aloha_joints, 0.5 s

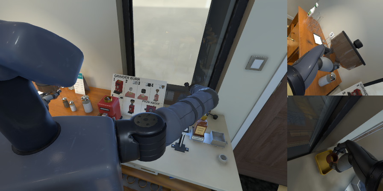R joints 78 66 -112 47 68 -51 83, 501 -741 82, 0 0 -100, 15 -99 0, 33, tips 16 22 124, 23 71 125, 6 71 125, -10 42 56, -22 42 51. L joints 16 39 -30 124 -19 -48 147, 589 172 303, 75 -66 -4, -66 -75 4, 18, tips 18 -38 124, 24 -80 129, 3 -63 127, -13 -113 120, -31 -111 98. Torso joints 709. Base. Camera -161 -162 763, 78 -18 -59, -23 -97 0
[0.279, 0.672, -0.517, 2.162, -0.323, -0.842, 2.563, 0.19, 0.018, -0.038, 0.124, 0.024, -0.080, 0.129, 0.003, -0.063, 0.127, -0.013, -0.113, 0.120, -0.031, -0.111, 0.098, 1.369, 1.145, -1.953, 0.824, 1.190, -0.887, 1.443, 0.35, 0.016, 0.022, 0.124, 0.023, 0.071, 0.125, 0.006, 0.071, 0.125, -0.010, 0.042, 0.056, -0.022, 0.042, 0.051, 0.709, 0.000, 0.000, 0.000]

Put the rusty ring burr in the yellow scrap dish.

[0.279, 0.673, -0.518, 2.163, -0.321, -0.843, 2.562, 0.03, 0.021, -0.057, 0.118, 0.022, -0.069, 0.128, 0.003, -0.059, 0.126, -0.014, -0.113, 0.120, -0.031, -0.112, 0.097, 1.337, 1.124, -1.950, 0.804, 1.193, -0.867, 1.457, 0.19, 0.018, 0.058, 0.110, 0.021, 0.051, 0.119, 0.006, 0.053, 0.118, -0.011, 0.043, 0.056, -0.021, 0.041, 0.052, 0.709, 0.000, 0.000, 0.000]
